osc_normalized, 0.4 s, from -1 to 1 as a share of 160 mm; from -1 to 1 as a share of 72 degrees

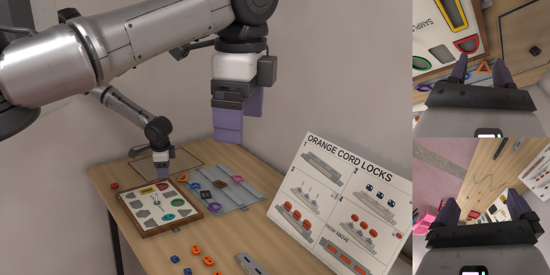R 599 -109 558, 0 0 -100, 0 100 0, 94. L 130 511 76, -6 19 -98, -41 89 20, 51. Base. Camera 757 -636 778, -34 85 -41, 93 36 -2

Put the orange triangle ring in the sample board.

[0.000, 0.000, 0.000, 0.000, 0.000, 0.000, -1.00, 0.189, 0.316, -0.164, 0.128, 0.020, -0.274, -0.09, 0.000, 0.000, 0.000]
